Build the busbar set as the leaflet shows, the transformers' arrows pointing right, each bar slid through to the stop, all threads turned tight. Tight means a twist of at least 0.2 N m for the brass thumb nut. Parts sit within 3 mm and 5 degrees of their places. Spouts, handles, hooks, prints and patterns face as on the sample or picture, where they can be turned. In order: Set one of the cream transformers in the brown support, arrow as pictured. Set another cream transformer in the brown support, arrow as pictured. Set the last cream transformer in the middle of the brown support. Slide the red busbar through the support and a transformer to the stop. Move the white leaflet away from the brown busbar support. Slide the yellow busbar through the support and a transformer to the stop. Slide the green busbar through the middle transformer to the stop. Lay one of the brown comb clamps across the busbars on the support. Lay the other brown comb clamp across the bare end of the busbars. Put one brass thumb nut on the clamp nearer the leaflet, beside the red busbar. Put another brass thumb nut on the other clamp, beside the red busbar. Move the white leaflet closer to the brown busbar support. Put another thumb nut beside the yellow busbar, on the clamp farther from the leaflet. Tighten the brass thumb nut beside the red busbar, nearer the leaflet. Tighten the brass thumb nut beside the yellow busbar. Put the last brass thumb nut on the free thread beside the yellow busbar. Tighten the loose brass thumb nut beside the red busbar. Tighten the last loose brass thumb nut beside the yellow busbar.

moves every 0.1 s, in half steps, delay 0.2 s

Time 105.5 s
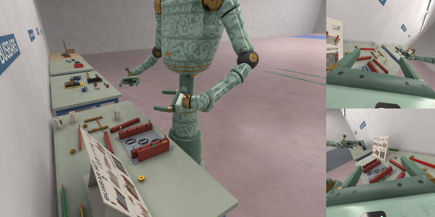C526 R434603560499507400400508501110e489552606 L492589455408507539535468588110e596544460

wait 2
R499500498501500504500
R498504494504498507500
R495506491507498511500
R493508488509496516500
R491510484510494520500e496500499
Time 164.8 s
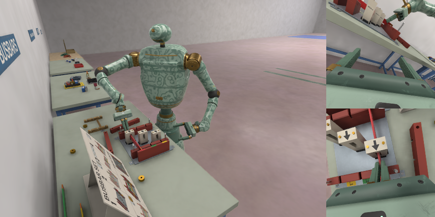C526 R438658492526586455413500450004e386583571 L518680519403508476475468591110e598633583

hold
R506498490498500499514
hold
hold
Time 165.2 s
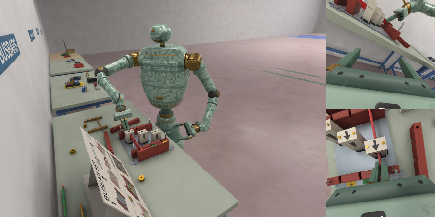C526 R439658491526585455413500450013e386583570 L518680518403507476475468591110e598633583

hold
R497494505
R494486510
R492470510502500501500
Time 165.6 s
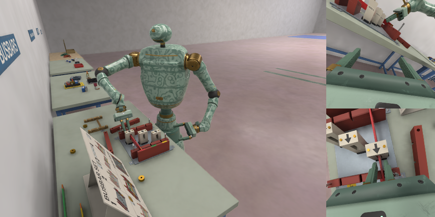C526 R439657491526585454413500450018e386583570 L518680518403507476475468591110e598633583

R494452508502502499500
R478440512501504496500
R455436524502508493500
R435436534502510491522
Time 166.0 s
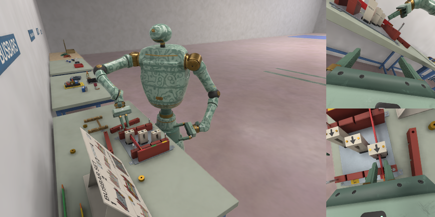C526 R436648493526585455412501452018e382578574 L518680518403507476475468591110e598633583

R427440538501510489500
R424444541501510489500e456470574
R422446541501510489500
R423448539501510489500
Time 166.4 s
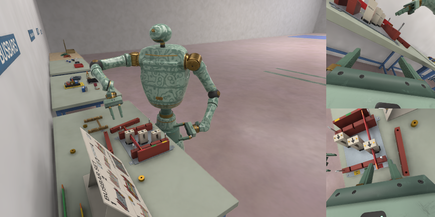C526 R421635501529583453409508459040e372571589 L518680518403507476475468591110e598633583

R423448539501510489500
R429454538502510491500
R440462531500508494500
R456472522501506496500
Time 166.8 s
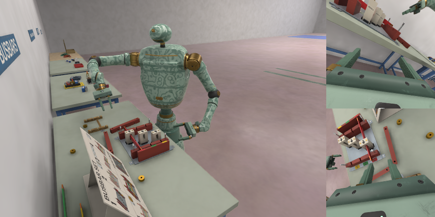C526 R405623510532581451407516466040e366568605 L518680518403507476475468591110e598633583

R473482514501504496500
R485490506
R494496502
hold
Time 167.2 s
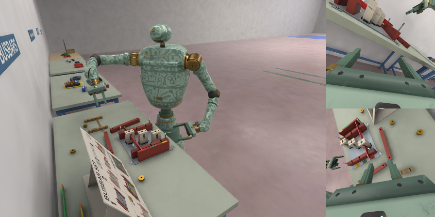C526 R398619514533580450407519469040e365567611 L518680518403507476475468591110e598633583

R501500502
hold
B501501501
B505504504
B510509509
B515513513
